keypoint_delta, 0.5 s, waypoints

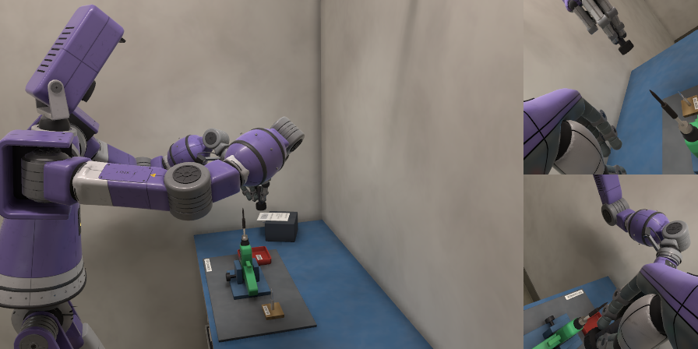R -22 444 1247, 4 99 15, -63 -9 77, 5, tips 15 36 125, 24 56 125, 6 57 126, -10 43 57. L -51 516 1447, 29 95 -8, -63 25 74, 18, tips 15 -30 125, 24 -63 125, 6 -63 125, -10 -40 66. Base. Camera 771, -1 29 96, 100 4 0

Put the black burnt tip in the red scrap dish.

R559513352514492541528487538t499507498i499498499m500495498r500500500 L503474444463504502475514530t500500500i500500500m500500500r500500500
